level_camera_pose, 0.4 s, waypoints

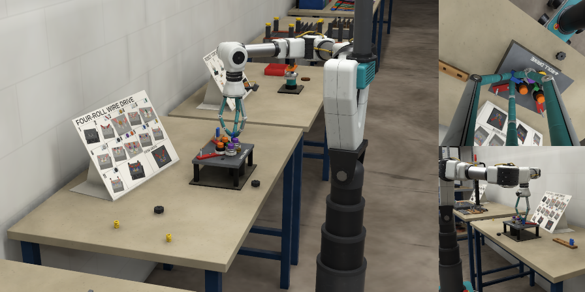R 49 789 2249, 0 100 0, -29 0 -96, 6, tips 0 -7 199, 9 6 199, -9 5 199. Base. Camera 927, 0 35 94, 100 1 0
R512697812500600500471500404006t500500500i500500500m500500500 B500500500

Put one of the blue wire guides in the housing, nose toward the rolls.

R512699813498600496473495404000t500508497i485494494m515494494
